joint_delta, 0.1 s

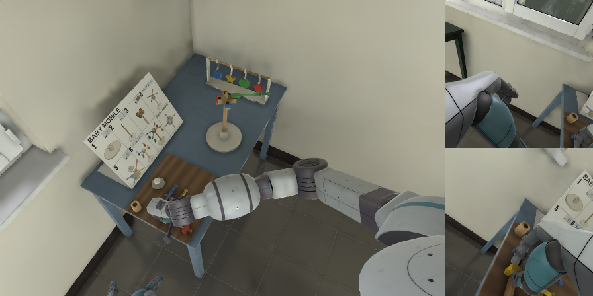R joints 58 21 -69 89 14 -70 51, 711 33 52, 2 -13 -99, 98 22 -1, 10, tips 21 43 152, 34 73 154, 9 73 154. L joints 3 29 -1 135 13 -73 90, 547 262 223, 43 -54 -72, -63 -75 19, 119, tips 21 14 152, 30 -130 154, 6 -130 154. Torso joints 528. Base. Camera 248 224 1251, 36 -41 -84, -73 -68 2

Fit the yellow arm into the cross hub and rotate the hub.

R503501502507504493498490t503523492i498488496m499488495 Lt500500500 B500500500
